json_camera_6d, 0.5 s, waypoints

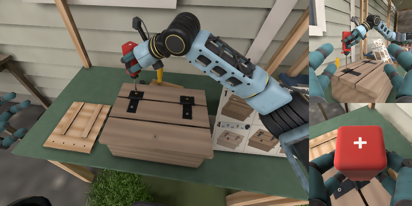R -77 -143 472, -61 3 79, 62 -61 50, 35, tips 19 -26 130, 19 26 131, -19 26 131, -19 -26 131. L -339 27 331, 85 -52 5, 45 68 -58, 80, tips 19 48 131, 19 -48 131, -19 -48 131, -19 48 131. Base. Head 8 49. Camera 582, 0 -65 -76
{"right": {"position": [-0.077, -0.143, 0.472], "rotation": [-0.492, -0.795, -0.356, 0.618, -0.606, 0.501], "gripper": 0.035, "thumb": [0.019, -0.026, 0.130], "index": [0.019, 0.026, 0.131], "middle": [-0.019, 0.026, 0.131], "ring": [-0.019, -0.026, 0.131]}, "left": {"position": [-0.339, 0.027, 0.331], "rotation": [-0.266, -0.520, -0.812, 0.451, 0.677, -0.582], "gripper": 0.080, "thumb": [0.019, 0.048, 0.131], "index": [0.019, -0.048, 0.131], "middle": [-0.019, -0.048, 0.131], "ring": [-0.019, 0.048, 0.131]}, "base": [0.000, 0.000, 0.000], "head": [0.138, 0.856]}

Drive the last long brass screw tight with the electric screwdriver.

{"right": {"position": [-0.077, -0.139, 0.477], "rotation": [-0.493, -0.796, -0.351, 0.618, -0.605, 0.503], "gripper": 0.021, "thumb": [0.019, -0.003, 0.122], "index": [0.019, -0.009, 0.115], "middle": [-0.019, -0.009, 0.115], "ring": [-0.019, 0.009, 0.116]}, "left": {"position": [-0.339, 0.027, 0.332], "rotation": [-0.266, -0.521, -0.811, 0.451, 0.676, -0.582], "gripper": 0.080, "thumb": [0.019, 0.048, 0.131], "index": [0.019, -0.047, 0.131], "middle": [-0.019, -0.048, 0.131], "ring": [-0.019, 0.048, 0.132]}, "base": [0.000, 0.000, 0.000], "head": [0.138, 0.856]}
